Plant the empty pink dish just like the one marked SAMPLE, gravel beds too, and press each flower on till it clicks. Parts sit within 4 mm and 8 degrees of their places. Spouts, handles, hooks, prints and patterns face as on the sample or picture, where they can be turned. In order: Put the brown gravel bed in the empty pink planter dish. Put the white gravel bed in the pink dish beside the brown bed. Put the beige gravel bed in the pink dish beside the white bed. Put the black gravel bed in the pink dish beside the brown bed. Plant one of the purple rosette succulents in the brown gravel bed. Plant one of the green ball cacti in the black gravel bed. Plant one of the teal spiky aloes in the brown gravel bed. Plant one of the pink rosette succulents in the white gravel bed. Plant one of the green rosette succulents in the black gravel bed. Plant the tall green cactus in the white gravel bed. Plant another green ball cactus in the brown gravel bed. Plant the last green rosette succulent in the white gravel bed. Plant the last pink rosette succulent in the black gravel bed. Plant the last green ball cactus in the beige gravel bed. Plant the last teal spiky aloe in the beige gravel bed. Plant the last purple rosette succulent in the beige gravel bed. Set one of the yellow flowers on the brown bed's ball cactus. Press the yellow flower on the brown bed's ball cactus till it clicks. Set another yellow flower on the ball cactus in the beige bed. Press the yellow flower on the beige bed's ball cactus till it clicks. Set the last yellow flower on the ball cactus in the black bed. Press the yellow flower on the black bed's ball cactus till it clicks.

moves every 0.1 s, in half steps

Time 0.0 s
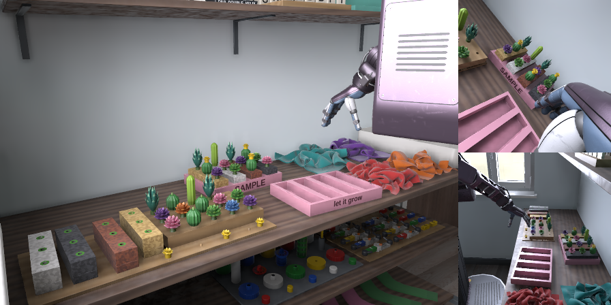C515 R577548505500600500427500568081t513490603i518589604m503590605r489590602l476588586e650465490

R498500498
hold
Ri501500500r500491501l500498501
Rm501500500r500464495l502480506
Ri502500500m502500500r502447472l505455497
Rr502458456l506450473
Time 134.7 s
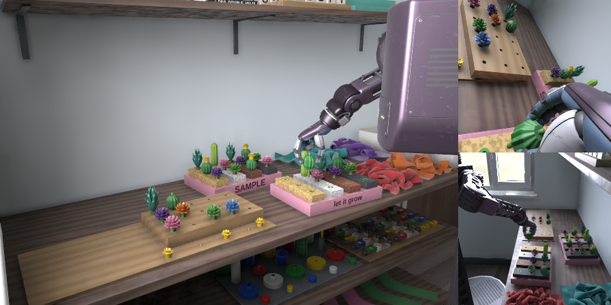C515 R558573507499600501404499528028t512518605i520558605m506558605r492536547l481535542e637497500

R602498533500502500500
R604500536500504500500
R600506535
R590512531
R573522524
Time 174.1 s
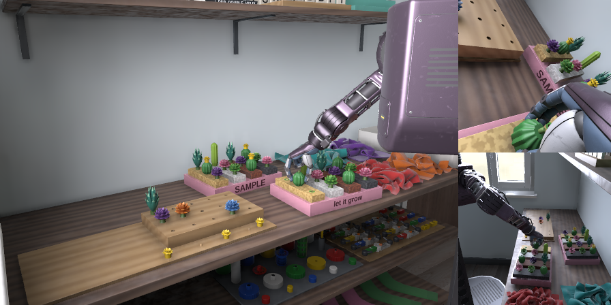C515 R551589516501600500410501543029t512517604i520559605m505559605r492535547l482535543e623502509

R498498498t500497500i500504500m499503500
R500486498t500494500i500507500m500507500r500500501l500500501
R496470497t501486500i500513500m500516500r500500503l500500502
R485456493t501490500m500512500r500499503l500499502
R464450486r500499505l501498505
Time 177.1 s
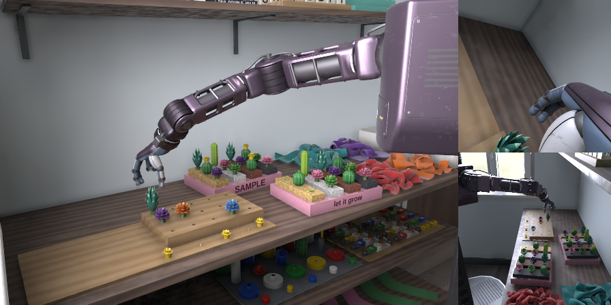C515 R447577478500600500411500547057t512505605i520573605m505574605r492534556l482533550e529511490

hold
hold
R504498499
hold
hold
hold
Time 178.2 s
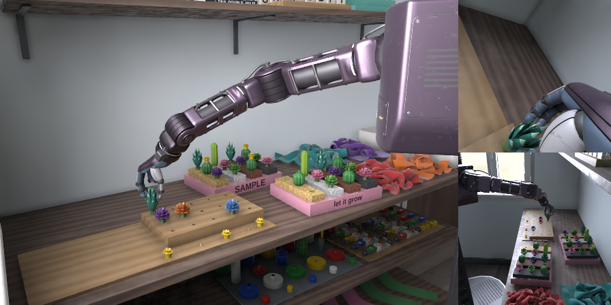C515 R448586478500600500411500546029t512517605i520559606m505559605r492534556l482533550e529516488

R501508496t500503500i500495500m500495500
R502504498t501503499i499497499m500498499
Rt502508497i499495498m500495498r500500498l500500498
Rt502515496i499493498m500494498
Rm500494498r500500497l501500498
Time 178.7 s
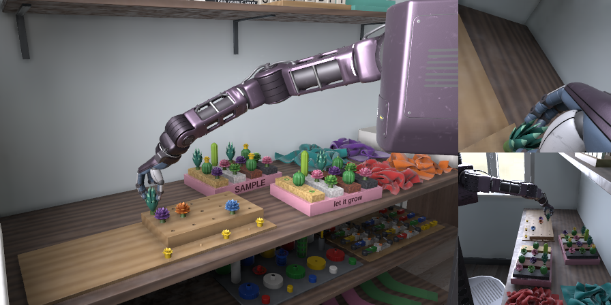C515 R448586478500600500411500546027t513518604i520558605m505558605r492534554l482533549e529517488

Rl501501498
Rr500500498
Rr500500498l500500498
R502490498
R502472498r500500498l500500498
R502446498t501512498i499494499m500495499r500500498e504464515
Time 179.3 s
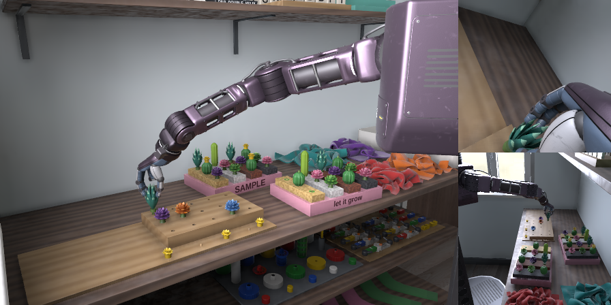C515 R448583478500600500411500547027t513518604i520557605m505558605r492534550l482534545e529516489

R506422499t501509499i499495499m500496499r500500498l500500498e507450521
R528422513r500501498
R566446531500502500500l500501499
R592470546t501511498l500501499
R603482552500504500500t501513497i499494498m500494498r499501499
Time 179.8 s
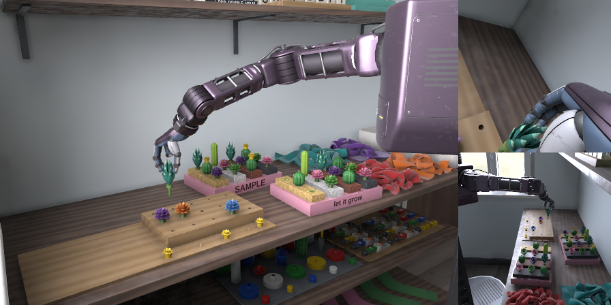C515 R461569485499600500412499548027t513518604i520558605m505558605r492535548l482535543e539506501

R605488552t501514497i499493498m500493498l500501499
R603492550500502498500e593486552
R601494549500502498500r500501499e596486544
R603494552e607488540
R605494552500504500500e612490533
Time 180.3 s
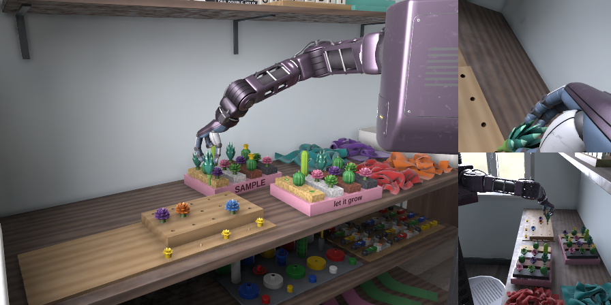C515 R487567499499600500413499550027t513518604i520557605m505558605r492536547l482535542e564503514

R603492552
R601492549500504498500
R601494549
R603494552500504500500t500509498i499495499m500496498
R603494552
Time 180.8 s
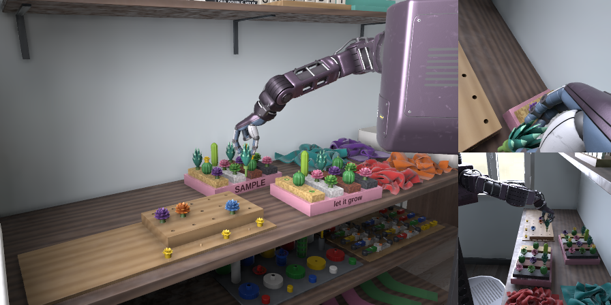C515 R514566513499600500415499552027t512518604i520558605m505558605r492536547l482535542e594502517

R601494551
R599498551500502498500m500496499
R595504548
R592512546500502500500e583496463
R575522537500502500500e562498470
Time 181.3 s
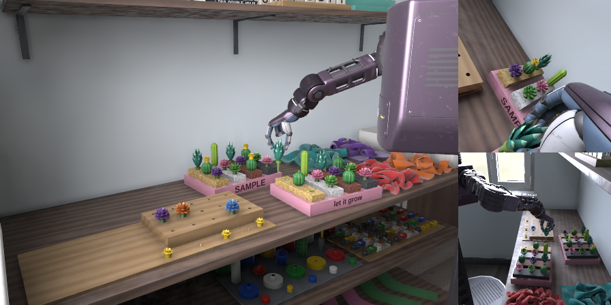C515 R539567526499600500416499554028t512518604i520558605m505558605r492536547l482535542e620500510

R552532527t501511498m500495499e534502481
R528528515500502498500t501509498
R509516506
hold
hold
hold
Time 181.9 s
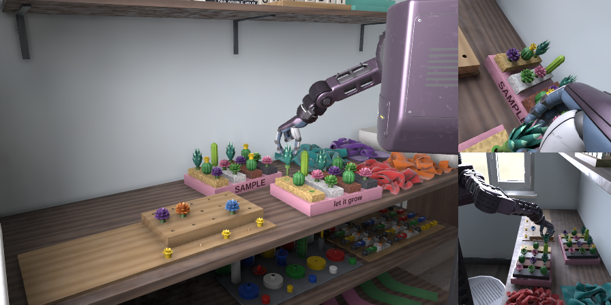C515 R544572529500600500416500554028t512518604i520557605m505558605r492536547l482535542e625500508

hold
hold
R494500497
hold
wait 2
R498502498
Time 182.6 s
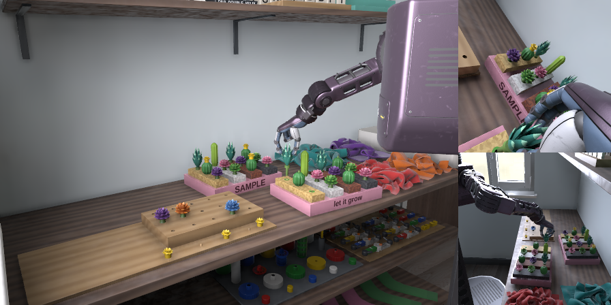C515 R543572529500600500416500554028t512518604i520557605m505558605r492536547l482535542e624500508

R500506498
R500510498
R500510500
R498510502
R497510504
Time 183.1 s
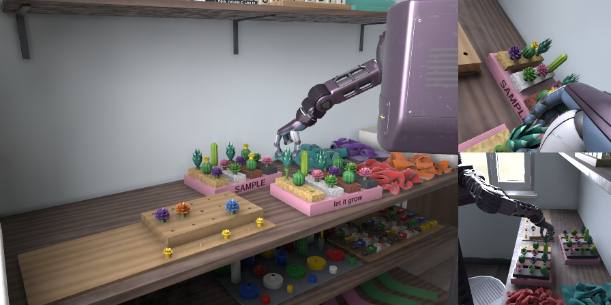C515 R543574529500600500416500554028t512518604i520557605m505558605r492536547l482535542e624500509

R497510504
R498512500
R498512498
R499512496
R500512498t502510498m500495498
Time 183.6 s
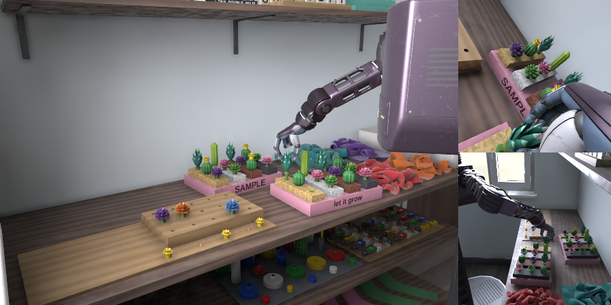C515 R543577529500600501416500554028t512518604i520557605m505558605r492536547l482535542e622501509

R500514498t502512498m500494498
R500514500498500500500t502513498i499494499
R500514500t502514497m500494498
R500516500t501514497
R498516498i499493498
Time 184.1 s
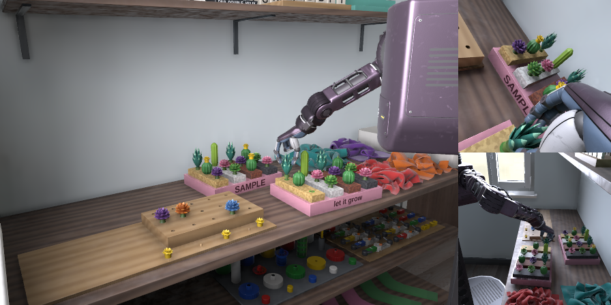C515 R543580529500600500416500554027t513518604i520558605m505558605r492536547l482535542e621501510

R498516498
R500514498
R500510500
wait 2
Rt501513497i499494499
Rt500506499i500497499m500497499
R498502498t500499500i500501500m500501500
R498498498t500498500i500503500m500503500
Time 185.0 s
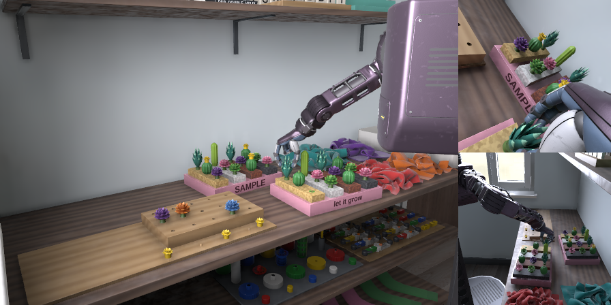C515 R543582529500600500416500554029t512517604i520558605m505558605r492536547l482535542e620502511

R500486498t500496500i500504500m500504500
R498470498t500488500i500514500m500514500r500500501l500499501
R486458489500498500500t500487500i500515500m500515500r500498505l500498504
R469456477500494500500t500491500m500511500r500499504l500499503
R444468458502492500500l501499505
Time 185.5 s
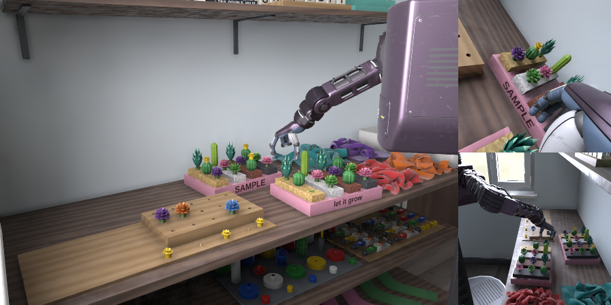C515 R541575527500600500415500553058t512504604i520574605m505574605r492535550l481534545e621500510

R422484442500490500500r500498503
R408496434500488500500r500498503
R406502434500486500500r500499503
R406504432500486500500l500500501
R410504432500486500500
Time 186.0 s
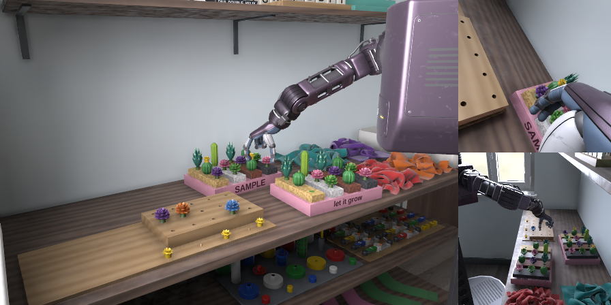C515 R519573512500600500410500544060t512503604i520575605m505575605r492533554l482533549e601502516

R410504432500484500500r500501501
R410504432500484500500e392504502
R410504432500484500500e395498497
R408504432500484500500
R410506432500484500500
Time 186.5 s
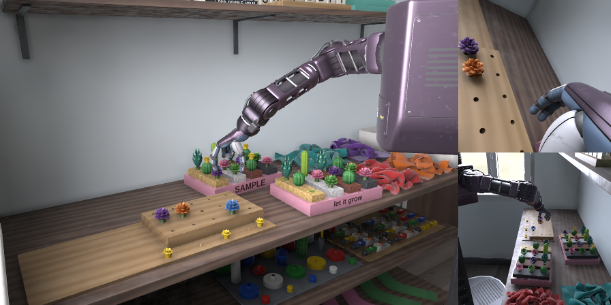C515 R496574495500600500405501531060t512503604i520575605m505575605r492534555l482533550e573503516

R410504432500484502500
R412504435500484502500
R412506435500484500500
R412508433502486500500e405504452
R412510433502488502500
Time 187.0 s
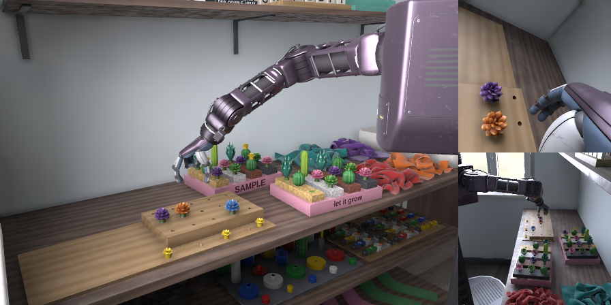C515 R473576478501600500401501517060t512503604i520575605m505575605r492534555l482533550e548505507

R417516438500490502500
R428526445500490502500
R448532459500492502500
R468534474
R486522488500498500500
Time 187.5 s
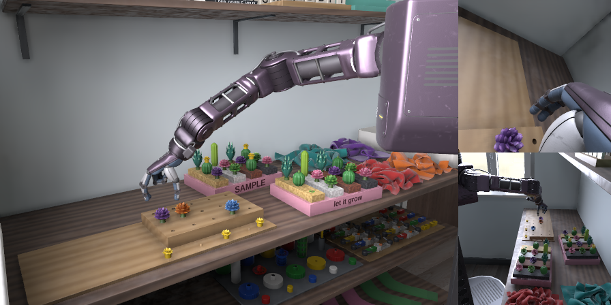C515 R456583465500600500400500510060t512503604i520575605m505575605r492534555l482533550e533511494

R497508495
hold
hold
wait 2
R502498498
R504498499
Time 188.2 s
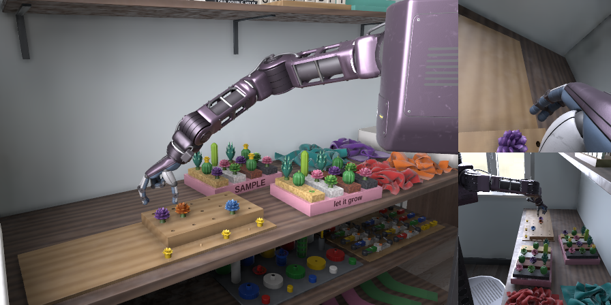C515 R456585465500600500400500509060t512503604i520575605m505575605r492534555l482533550e532511494

hold
hold
R502498498
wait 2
R500522498t500513500i500487500m500488500
R500544498e492524487
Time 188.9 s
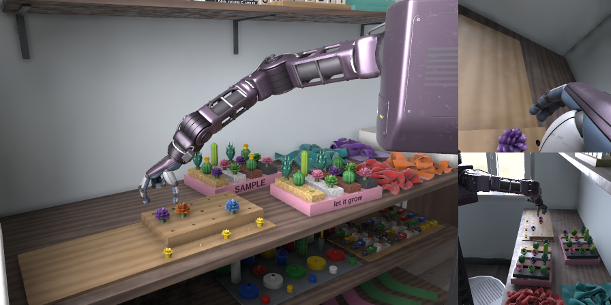C515 R456586465500600500400500509054t512506605i520572605m505572605r492534555l482533550e533512494

R501548496t500512500i500488500m500488500
R501534496t500510500m500493500
R502518498502500502500t500503500i500495500m500495500
R502508498t501501500i499499500m500499500
Rt501507498i499496499m500497499r500500499l500500499
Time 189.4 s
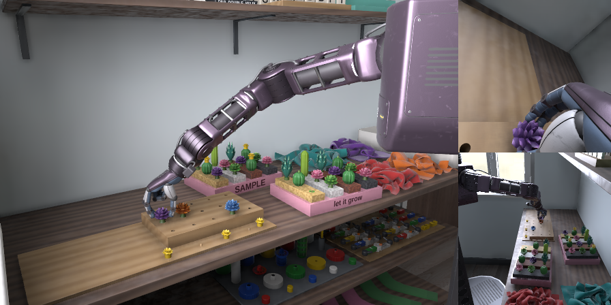C515 R456593465500600500400500509034t512515605i520560606m505562605r492534555l482533550e532517491

Rt501514497i499495499m500494498r500500497l500500498
Rt501515497i499494499l501500498
Rt501516497i499492499m500492498r500500498l501500498
Rr500500498l501500498
Rr500500498
Rm500493498r500500498l500500498
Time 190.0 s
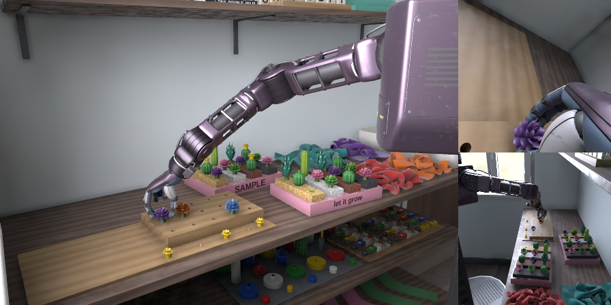C515 R456594465499600500400499509031t513516604i520559606m505561605r492534551l483533546e532517491

R502490498
R502470498r500500498l500500498
R500440498
R500414498e505444519
R518408503t500515497r500501499l500501499
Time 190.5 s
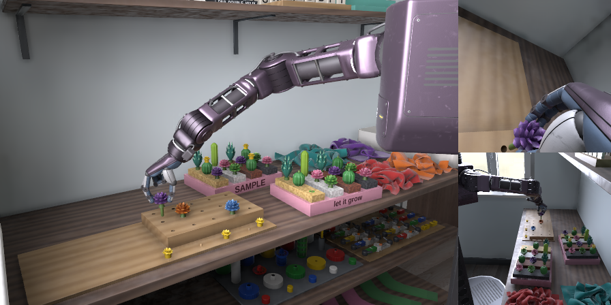C515 R456581465499600500400499509031t513516604i520560606m505561605r492534549l482533544e533511494

R548418514500502500500
R579440525
R600464535500502498500
R611484537500502498500r499501499l500501499e592484558
R615496537
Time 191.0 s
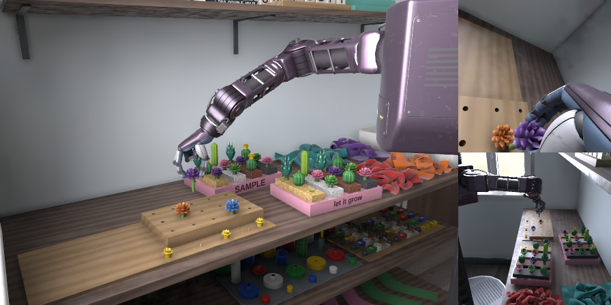C515 R478570473499600500401499511031t512516604i520559606m505561605r492535548l482535543e550502508

R616500536500504500500
R613502537
R615504537
R613504537500502498500
R613502537500504498500
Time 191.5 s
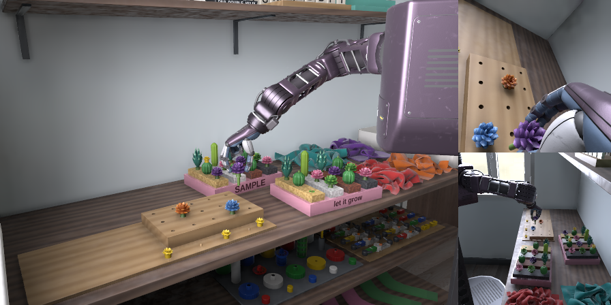C515 R507570484499600501401499514031t512516604i520559606m505561605r491535547l482535542e579503517

R613502537
R614502535500504500500
R611502537
R609504536
R611508537500502498500e637488444
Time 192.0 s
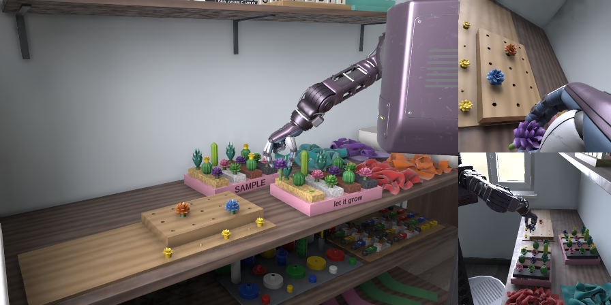C515 R536571494499600501401499516031t512516604i520559606m505561605r491535547l482535542e615502513

R608512536
R600518533500504500500
R582528530
R556536519
R531534511
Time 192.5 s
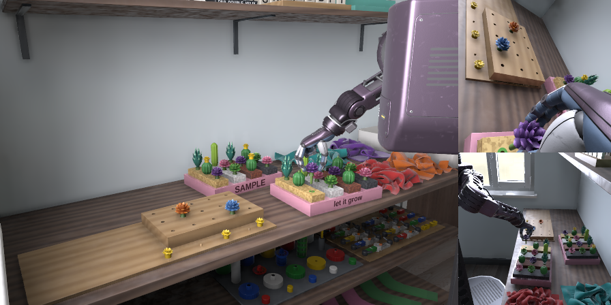C515 R558578501499600501402499518031t512516604i520559606m505561605r491535547l482535542e636497500

R512518504
hold
hold
hold
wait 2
R494500499
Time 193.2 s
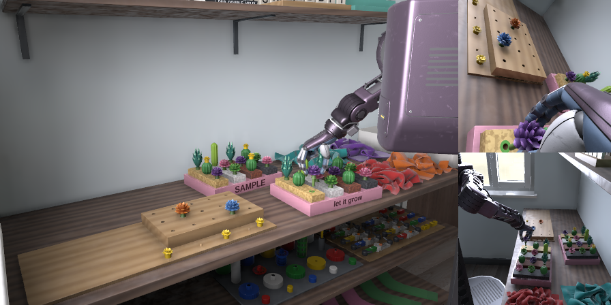C515 R558579502499600500402499518031t512516604i520559606m505561605r491535547l482535542e637497500

R492500499
hold
hold
hold
R500502498498500500500
R500506498496500499500
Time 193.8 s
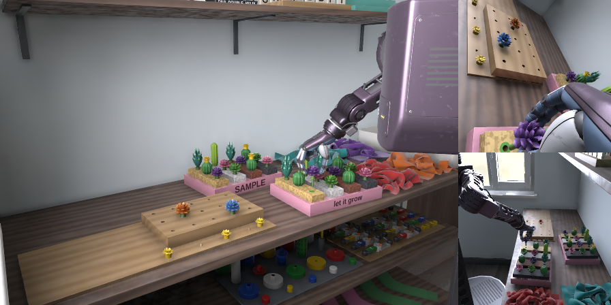C515 R558579502499600500402499518031t512516604i520559606m505561605r491535547l482535542e636498500

R499510496494500499500
R496512497494500499500
R496510499
R496510501498500500500
R496510501
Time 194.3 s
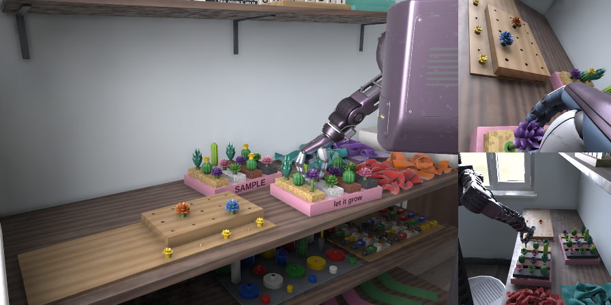C515 R557582502500600496402500518031t512516604i520559606m505561605r491535547l482535542e634498502

R496512499
R498512498
R498512498
R498512498
R498514498
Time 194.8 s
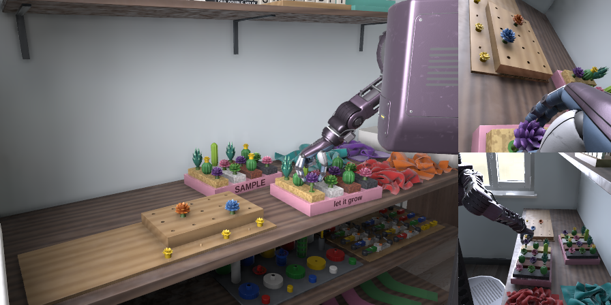C515 R557585502499600496402500518031t512516604i520559606m505561605r491535547l482535542e633500503

R500516500
R500516500
R500514500
R498514498
R498516498t502515497i500493498r500501500
